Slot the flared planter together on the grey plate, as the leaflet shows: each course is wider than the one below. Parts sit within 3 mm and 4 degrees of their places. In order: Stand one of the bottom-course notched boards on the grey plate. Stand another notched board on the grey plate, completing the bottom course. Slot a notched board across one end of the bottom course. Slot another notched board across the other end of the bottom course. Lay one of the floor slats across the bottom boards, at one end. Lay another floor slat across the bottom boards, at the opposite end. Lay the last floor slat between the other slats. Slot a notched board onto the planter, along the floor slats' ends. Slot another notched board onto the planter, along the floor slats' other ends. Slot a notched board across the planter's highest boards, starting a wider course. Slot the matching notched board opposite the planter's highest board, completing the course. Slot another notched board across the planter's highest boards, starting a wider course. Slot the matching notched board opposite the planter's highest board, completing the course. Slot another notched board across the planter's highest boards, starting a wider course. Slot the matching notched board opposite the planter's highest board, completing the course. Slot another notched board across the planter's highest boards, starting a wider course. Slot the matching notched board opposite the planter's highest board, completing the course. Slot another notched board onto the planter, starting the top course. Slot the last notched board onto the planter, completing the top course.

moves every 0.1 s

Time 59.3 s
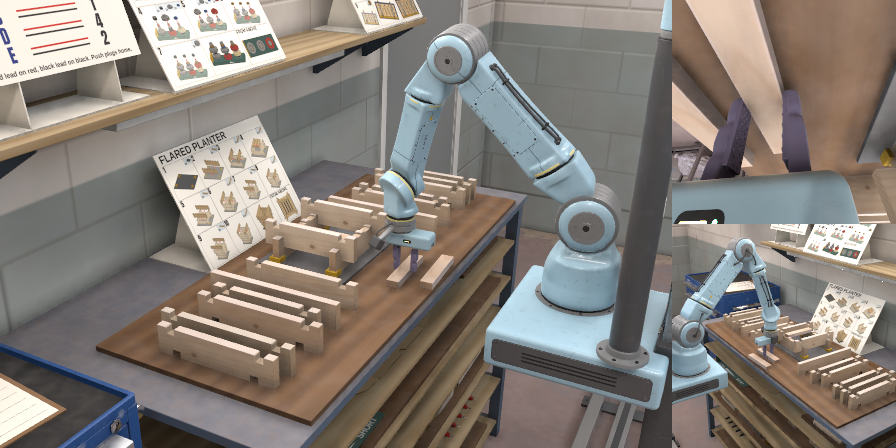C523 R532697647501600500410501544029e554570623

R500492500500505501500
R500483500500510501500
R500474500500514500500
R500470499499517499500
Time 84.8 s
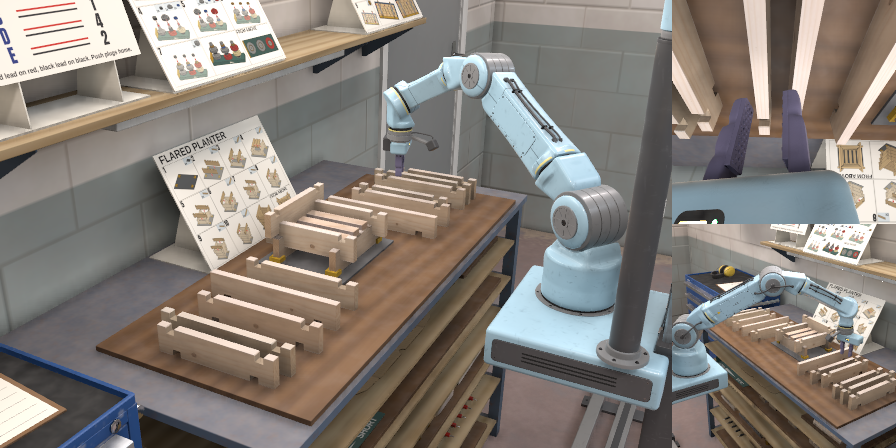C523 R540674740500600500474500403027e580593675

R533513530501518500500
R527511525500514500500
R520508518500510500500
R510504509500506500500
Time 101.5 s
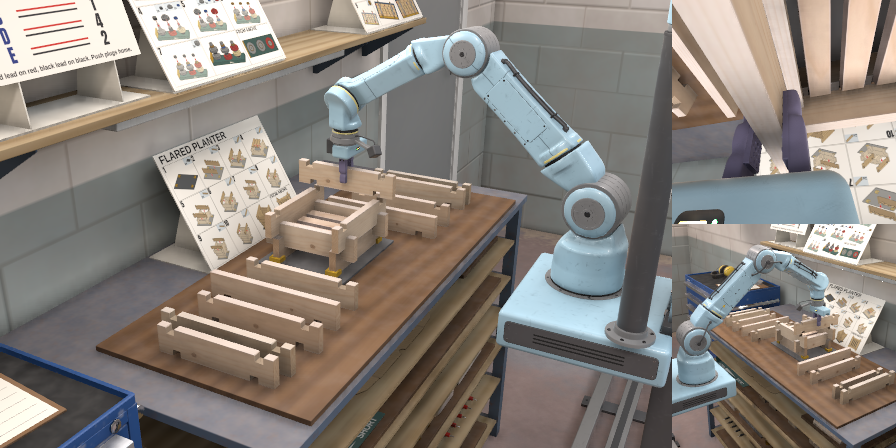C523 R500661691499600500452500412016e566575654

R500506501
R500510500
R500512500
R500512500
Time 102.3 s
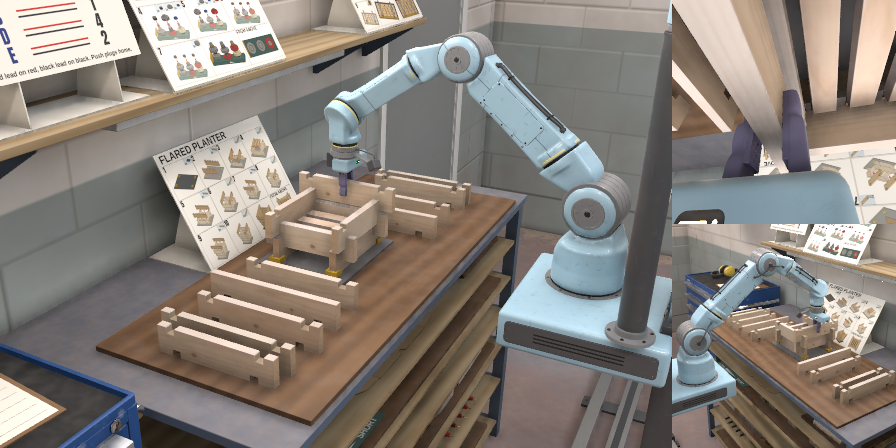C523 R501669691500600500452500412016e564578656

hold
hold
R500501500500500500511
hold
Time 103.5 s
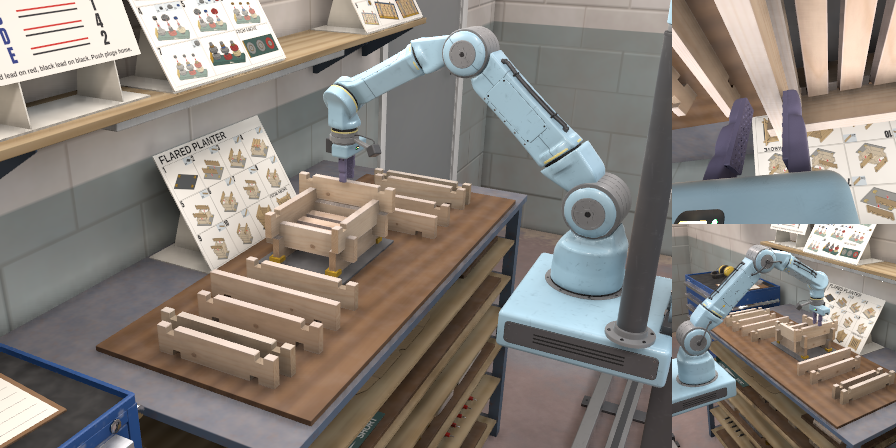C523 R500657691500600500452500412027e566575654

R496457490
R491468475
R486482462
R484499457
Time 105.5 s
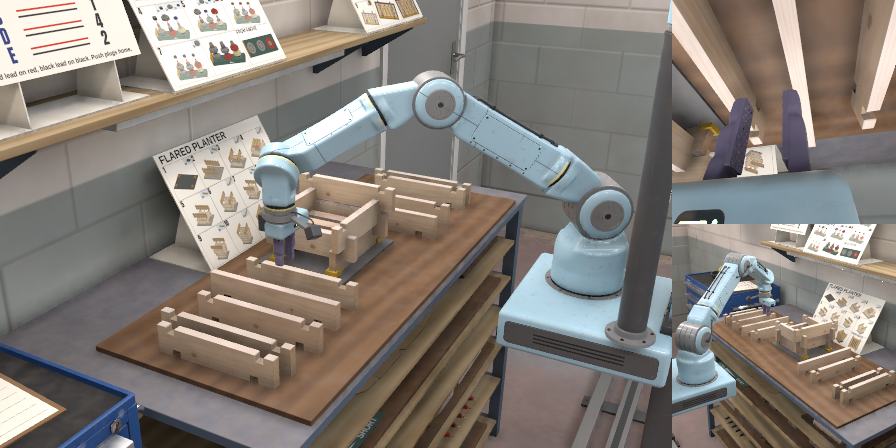C523 R466674600500600500452500412027e542590610

R485515459
R489511469
R493507481
R497504492
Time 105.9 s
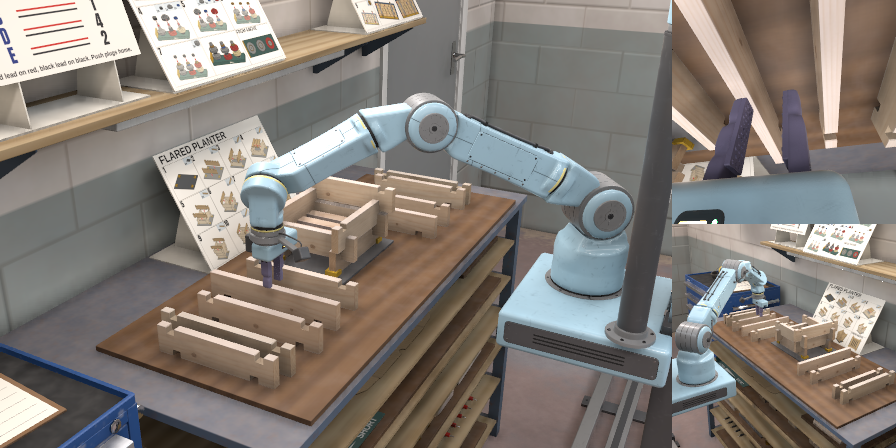C523 R462679588500600500452500412027e538599601

hold
hold
R500499500
hold
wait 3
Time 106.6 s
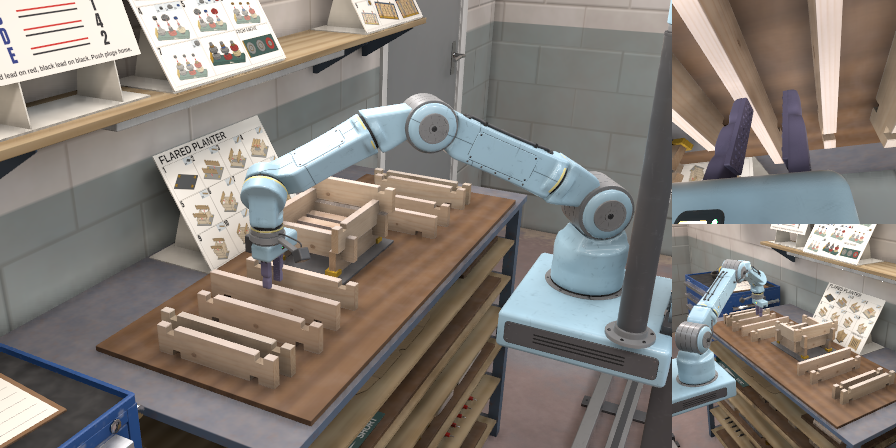C523 R462679588500600500452500412027e538599601

B500504500
B500515500
R499500499 B500531500
B500544500
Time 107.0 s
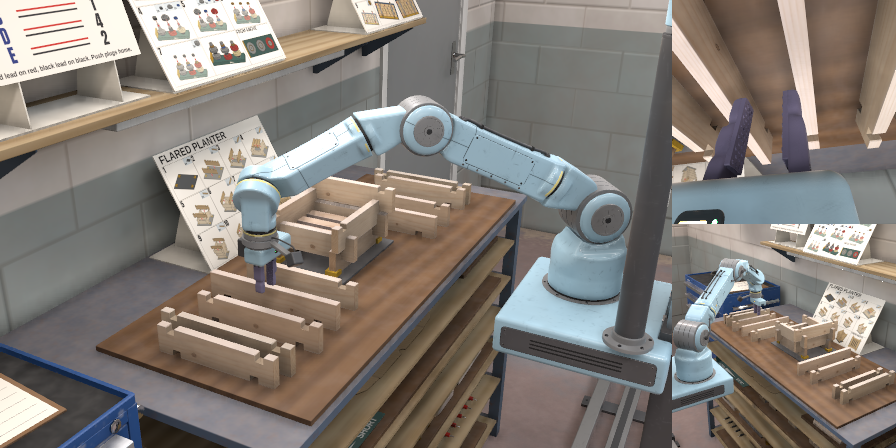C523 R458678580500600500452500412027e535599596

B500552500
B500553500
B500548500
B499538500
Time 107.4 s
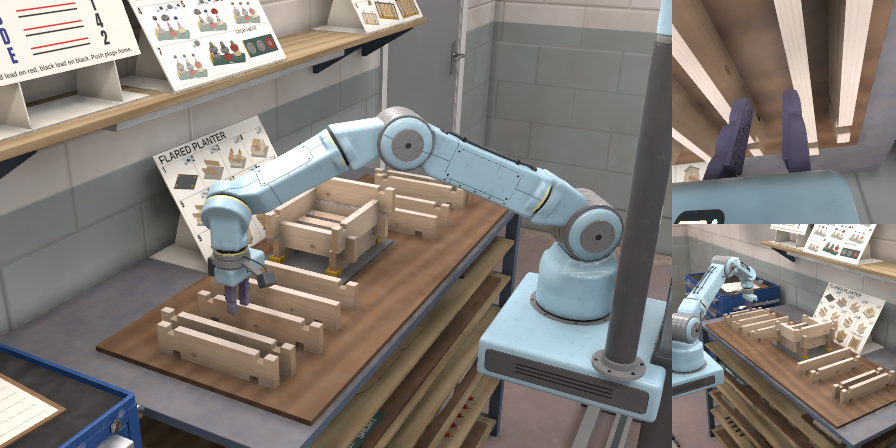C523 R447679560500600500452500412027e524599576

B499524500
B500510500
hold
hold
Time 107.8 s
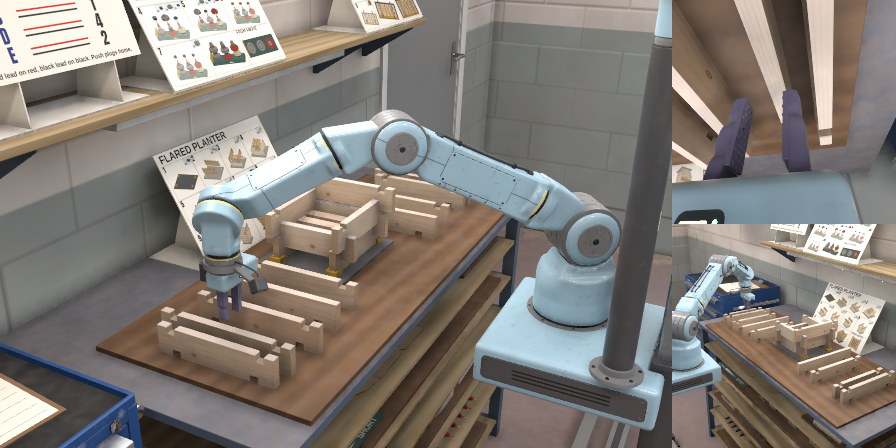C523 R445678557500600500452500412027e521599570

hold
hold
hold
R499500498
R492504485
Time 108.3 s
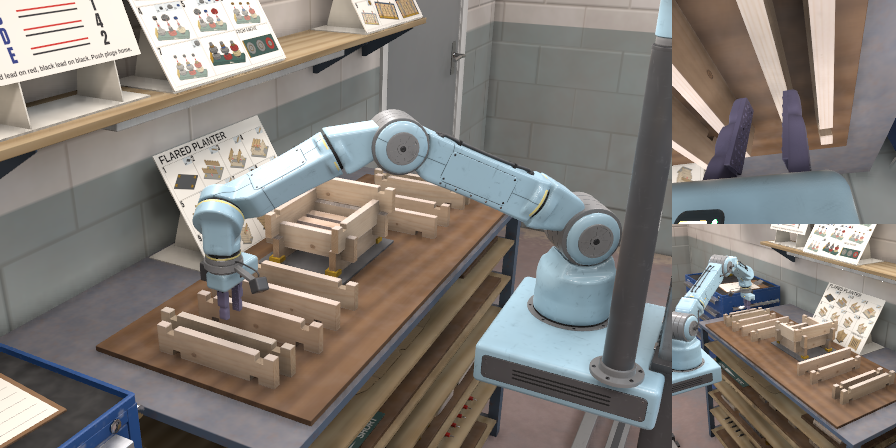C523 R445678557500600500452500412027e521599570

R486508473
R486512473
R490514482
R495519492
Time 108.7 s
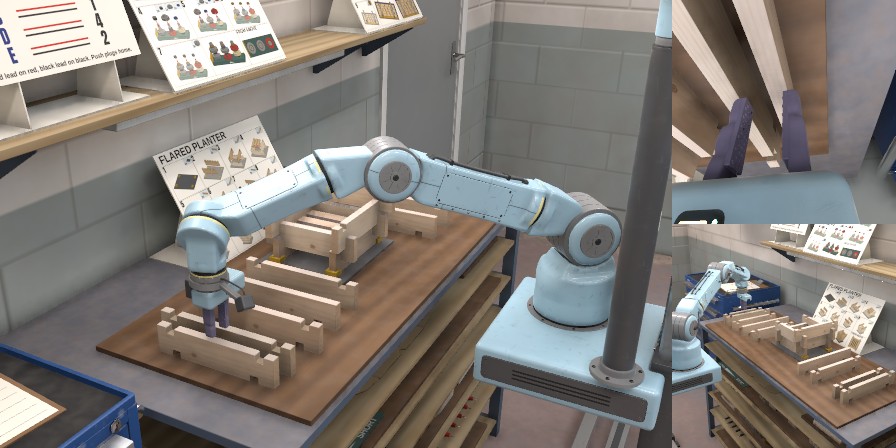C523 R440683547500600500452500412027e517610564

R499524497
R500524501
R500520502
R501514502
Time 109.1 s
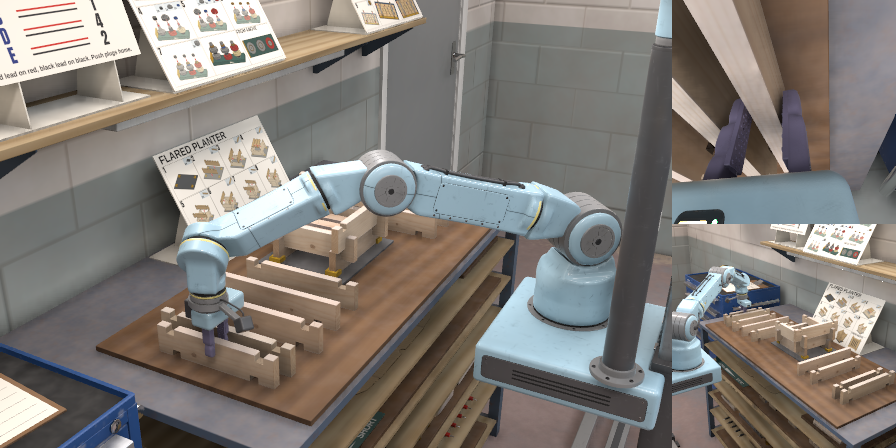C523 R440693547500600500452500412027e516616564

R501507501
R501502501
hold
hold
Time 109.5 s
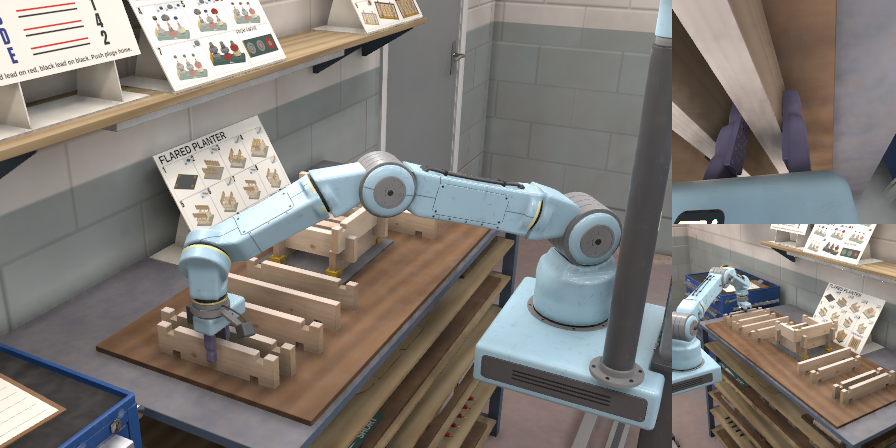C523 R440695547500600500452500412027e516616564

R500499500500500500473
hold
hold
hold
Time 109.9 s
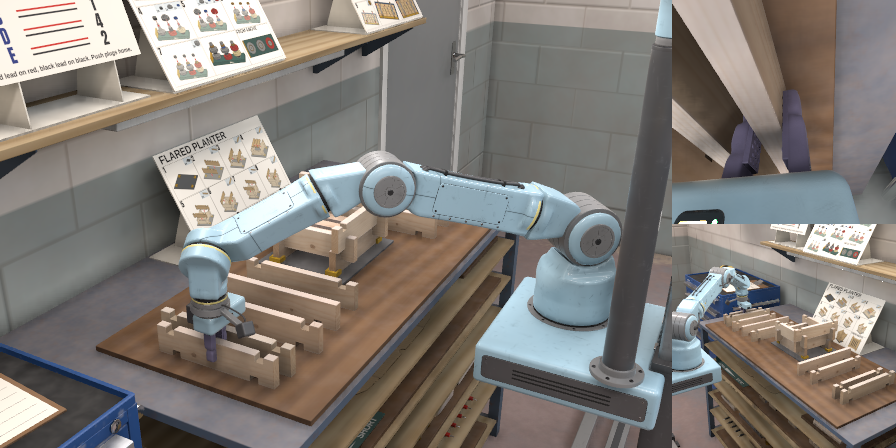C523 R440695547500600500452500412017e516616564

hold
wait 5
R500501501
hold
hold
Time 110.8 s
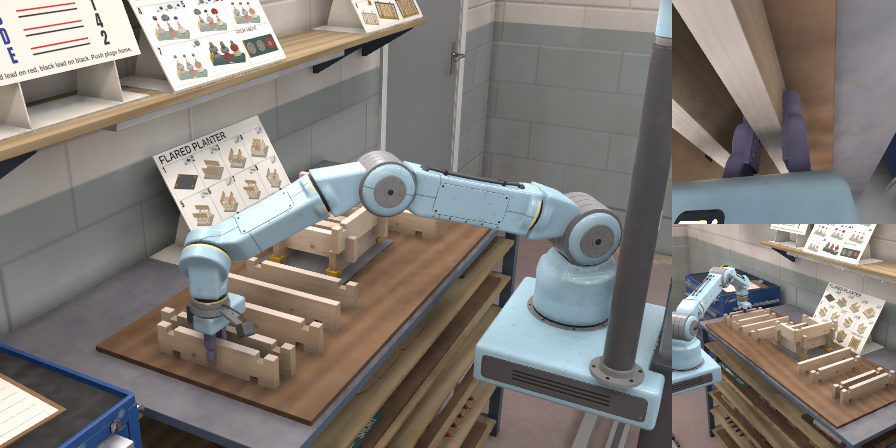C523 R440695547500600500452500412016e516616564

R500488501
R500473501
R502458504
R504452509
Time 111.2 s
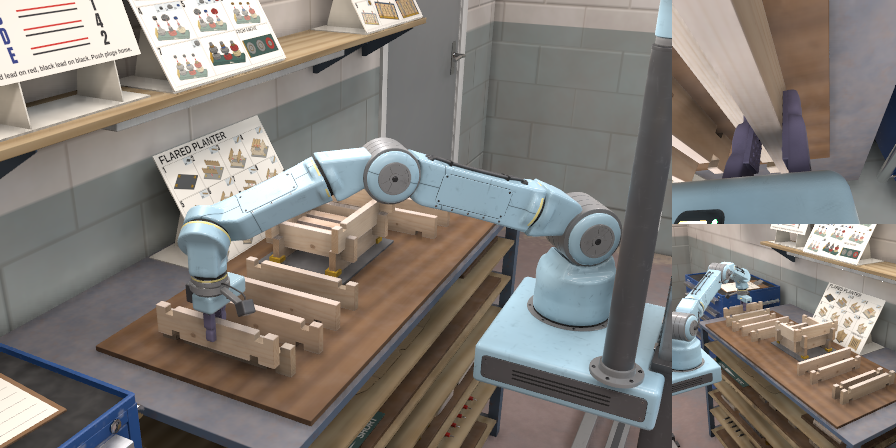C523 R441682549500600500452500412016e518610565

R509457524
R514467537
R517479545
R518486548
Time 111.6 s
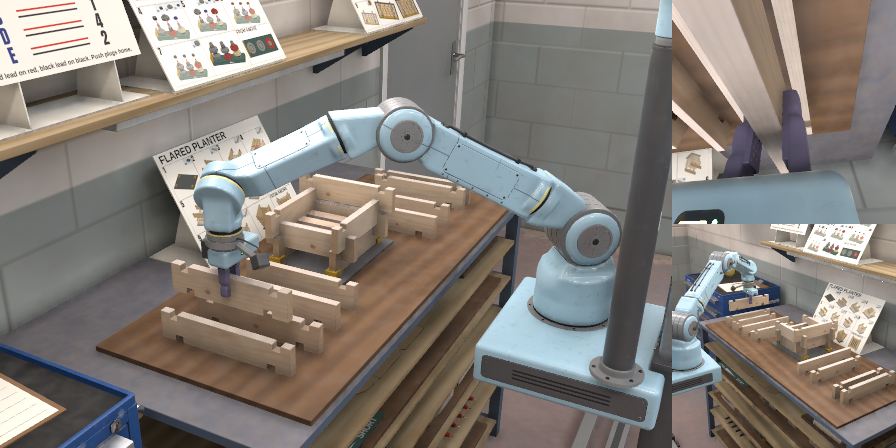C523 R447669565500600500452500412016e524594573

R518491550
R518492550
R518493549
R519493551
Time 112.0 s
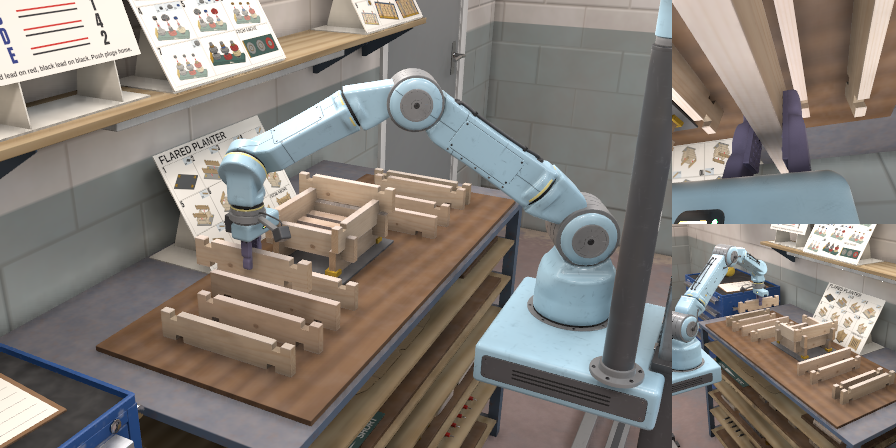C523 R455666587500600500452500412016e530584585

R519493551
R518493550
R518493550
R518493550
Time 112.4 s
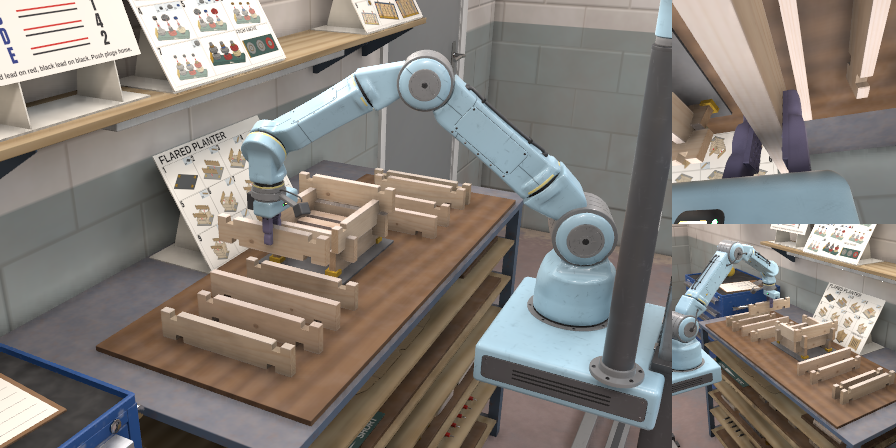C523 R463663609500600500452500412016e536577596

R518494550
R518493550
R518493549
R519493551
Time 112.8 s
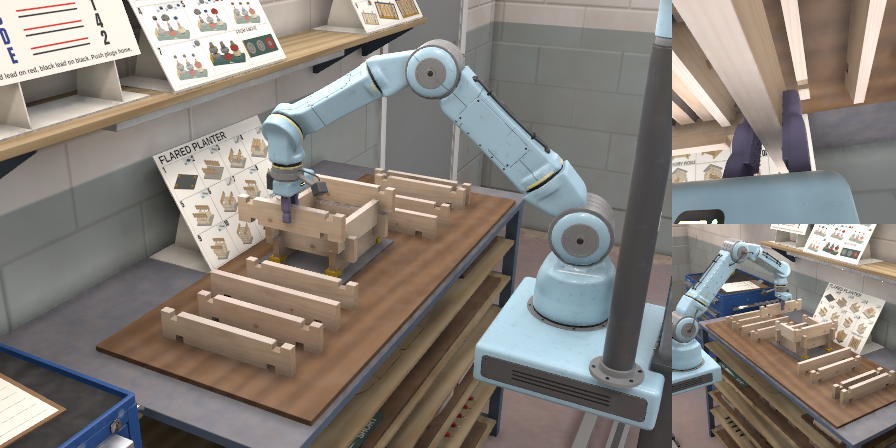C523 R471660630500600500452500412016e542574607

R518493550
R517495548
R513501537
R510507526
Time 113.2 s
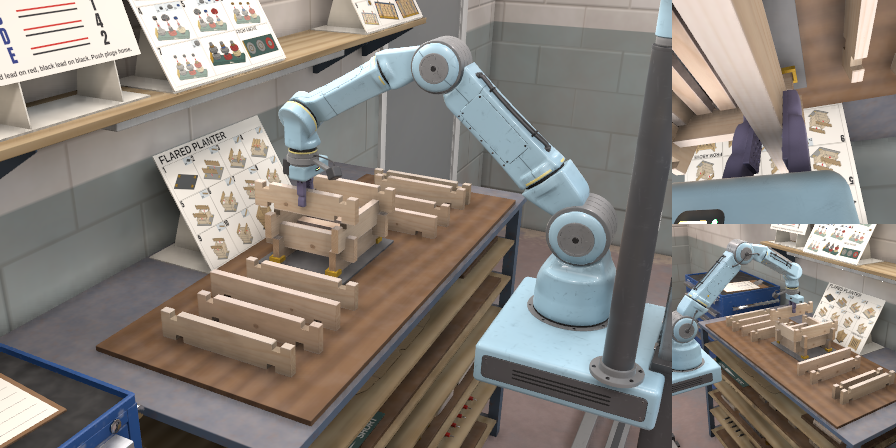C523 R478659649500600500452500412016e546574616

R504506512
hold
hold
hold
R500503500
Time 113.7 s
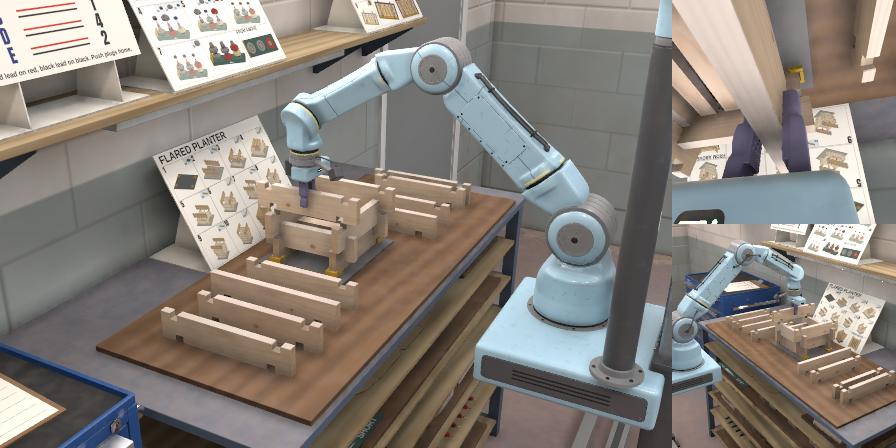C523 R478661651500600500452500412016e546575618

R500506499
R500510499
R500512500
R500512500
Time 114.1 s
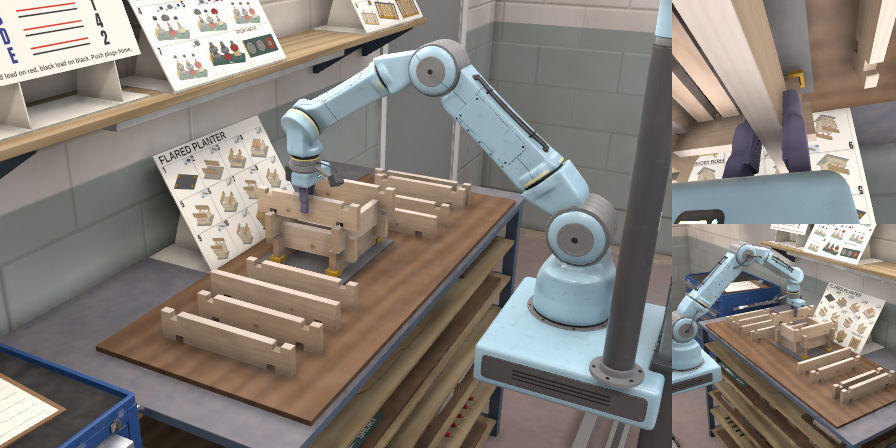C523 R478664650500600500452500412016e545576618

R500510500
R500509500
R500509500
R500506500
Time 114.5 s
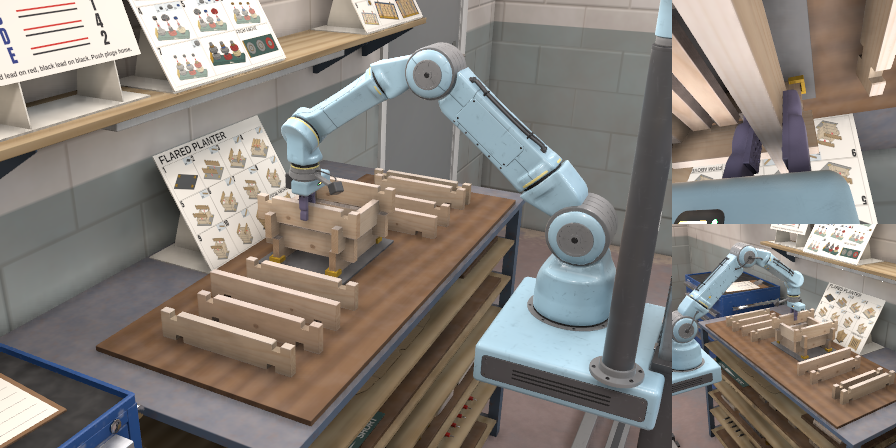C523 R478669651500600500452500412016e543578619

hold
hold
R500501500500500500511
hold
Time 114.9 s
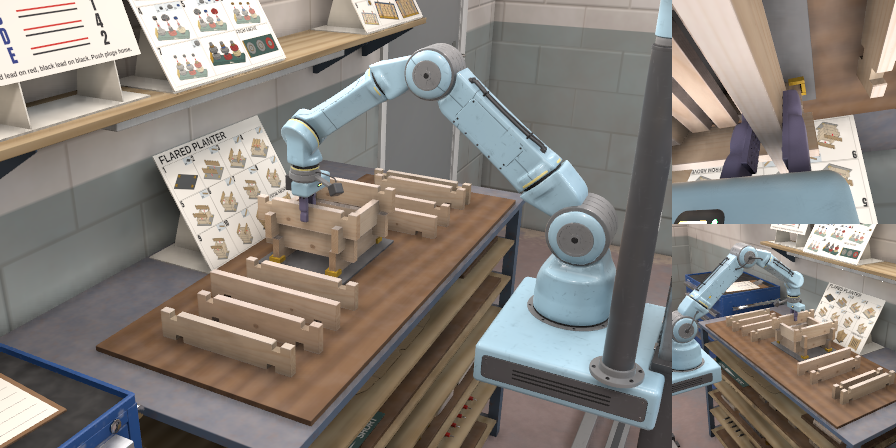C523 R478669650500600500452500412022e543578619

hold
hold
R500498499
R499495498
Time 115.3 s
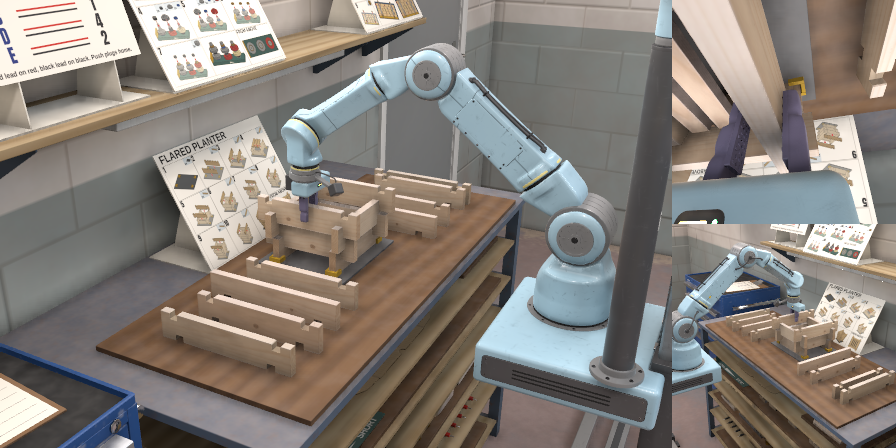C523 R478669650500600500452500412027e543578619

R499487498
R499476499
R500464499
R499454497
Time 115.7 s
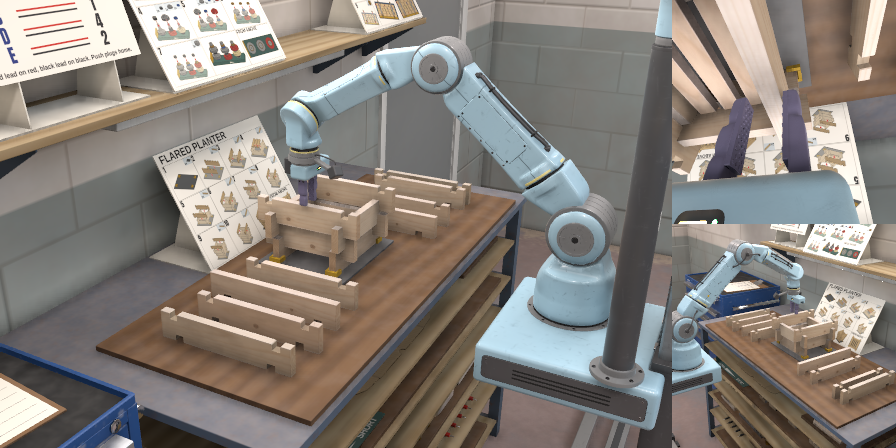C523 R478657650500600500452500412027e546575617

R497463486
R494485469
R492510457
R492526456
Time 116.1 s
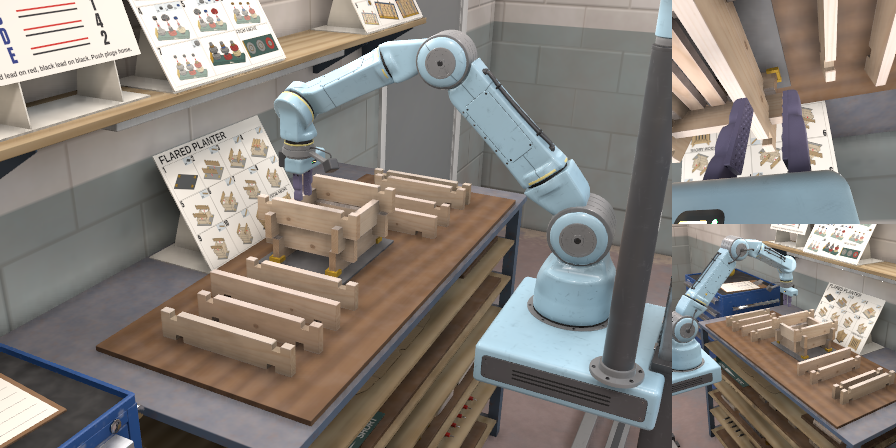C523 R475653636500600500452500412027e547571611

R493534458
R493538459
R493538460
R493536460e484512488
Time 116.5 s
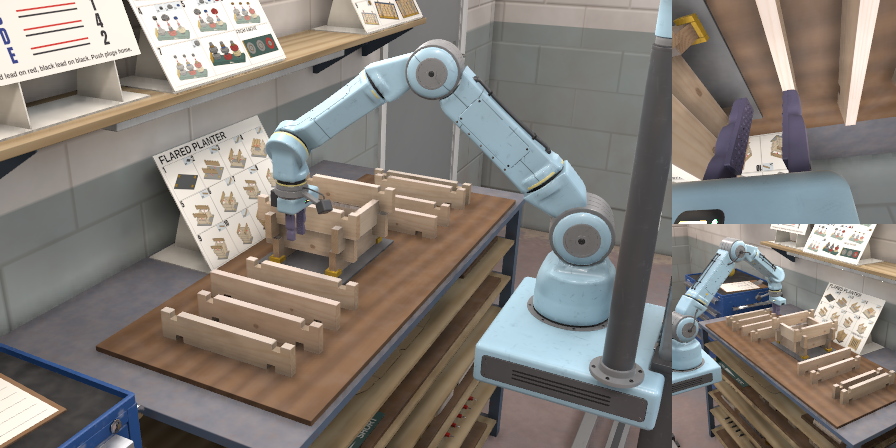C523 R472669619500600500452500412027e541574604

R494532465
R495526473
R497516482
R498506493
